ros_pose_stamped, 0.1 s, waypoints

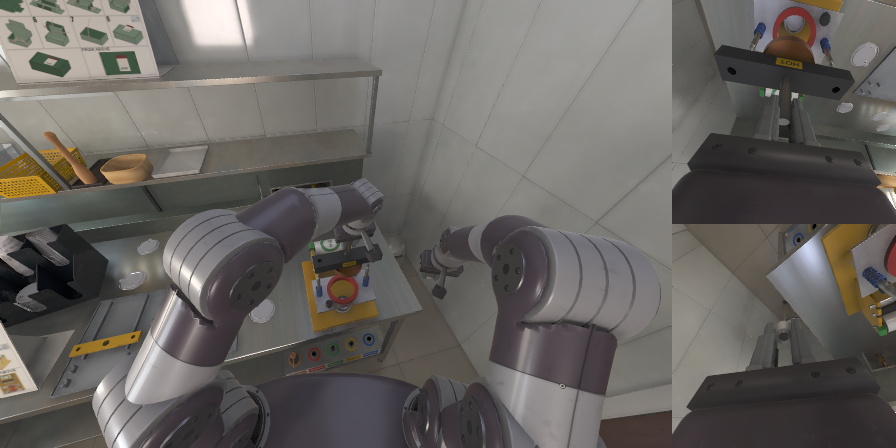R 407 -283 309, 29 -8 -95, 20 98 -2, 21. L 445 -35 410, 34 8 -94, -24 97 0, 18. Base. Camera 26 -3 886, 72 0 -69, 0 -100 0
right_pose: {position: {x: 0.4074, y: -0.2833, z: 0.3095}, orientation: {x: 0.099, y: 0.984, z: -0.027, w: 0.149}}
right_gripper: {position: 0.0215}
left_pose: {position: {x: 0.4451, y: -0.0347, z: 0.4102}, orientation: {x: -0.120, y: 0.977, z: 0.019, w: 0.176}}
left_gripper: {position: 0.0177}
base: {forward: 0.0000, left: 0.0000, turn_left: 0.000}

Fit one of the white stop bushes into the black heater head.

right_pose: {position: {x: 0.4064, y: -0.2817, z: 0.3103}, orientation: {x: 0.099, y: 0.984, z: -0.028, w: 0.149}}
right_gripper: {position: 0.0000}
left_pose: {position: {x: 0.4439, y: -0.0342, z: 0.4130}, orientation: {x: -0.124, y: 0.976, z: 0.018, w: 0.179}}
left_gripper: {position: 0.0004}
base: {forward: 0.0004, left: -0.0008, turn_left: 0.000}
